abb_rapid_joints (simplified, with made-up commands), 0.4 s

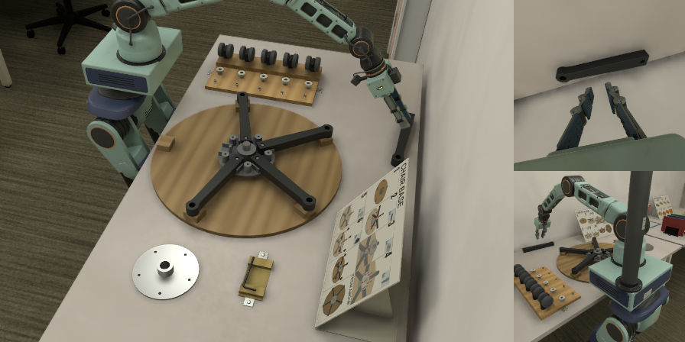R joints -5 64 -2 57 -3 23 8, 846 40 94, 58 -1 -82, 2 100 0, 30. Torso joints 388. Base. Camera 727 -1314 1116, -17 69 -70, 97 25 1
MoveAbsJ [-4.8,64.4,-2.3,57.0,-2.9,23.4,8.0], v10, fine, tool0;
g_MoveTo 29.7;
Set_torso [388.1];
Set_base [0.0,0.0,0.0];

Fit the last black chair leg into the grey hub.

MoveAbsJ [-5.9,69.7,-2.2,51.5,-3.4,20.9,7.7], v100, fine, tool0;
Set_base [0.0,-0.1,0.0];
